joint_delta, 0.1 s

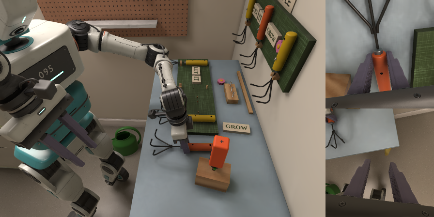R joints 112 46 -75 127 -77 96 -98, 376 -136 1134, 33 11 -94, 5 -99 -10, 40. L joints 68 27 -73 88 59 -94 -101, 544 142 876, 19 8 -98, -38 92 0, 28. Torso joints 381. Base. Camera 676 -282 1545, -33 62 -71, 90 43 -5

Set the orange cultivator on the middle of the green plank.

R500500500501500500500500 L509501505505507489501472 B500500500
